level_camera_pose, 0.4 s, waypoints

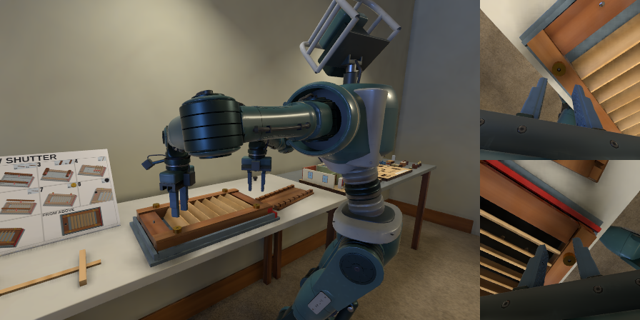R 64 269 829, 0 100 0, 99 0 -17, 37. L -172 261 603, 0 100 0, 26 0 96, 37. Base. Camera 388, 0 19 98, 100 0 0
R516567457500600500599500483037 L457565401500600500526500596037 B500500500

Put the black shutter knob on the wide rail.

R518569483500600501593500464037 L464560401500600500477500597037
